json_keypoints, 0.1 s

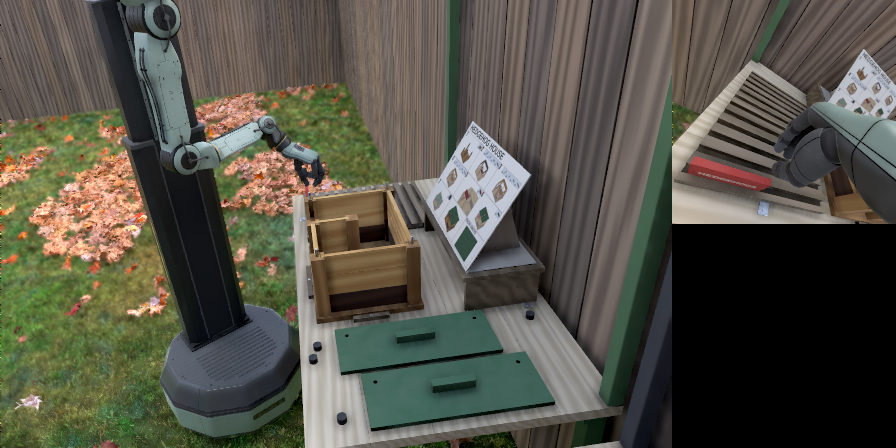R 112 419 111, 6 4 -100, 70 71 7, 14, tips 19 40 149, 31 73 150, 9 73 150, -13 49 80. Base. Camera 1602 -486 897, -72 48 -49, 60 80 -9
{"arm": {"points": [104.2, 414.3, 230.6, 99.8, 406.7, 109.8, 123.5, 430.7, 112.1], "thumb": [19.2, 39.8, 148.8], "index": [30.5, 72.9, 150.0], "middle": [8.6, 72.6, 149.7], "ring": [-13.3, 48.6, 79.8]}, "base": [0.0, 0.0, 0.000]}

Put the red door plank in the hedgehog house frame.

{"arm": {"points": [72.5, 418.5, 210.9, 67.9, 411.1, 90.1, 87.6, 438.3, 92.3], "thumb": [19.1, 39.8, 148.8], "middle": [8.7, 73.3, 149.7], "ring": [-13.3, 48.6, 79.9]}}
